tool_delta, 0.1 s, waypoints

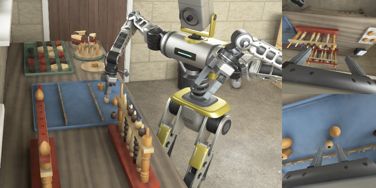R -130 862 1796, -13 99 -4, 28 0 -96, 38. L 247 523 1182, -53 85 -6, 11 0 -99, 110. Base. Camera 918, 3 43 90, 100 -6 0

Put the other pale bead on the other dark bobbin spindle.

R503501523499501499500 L501500500500501500500 B501500500
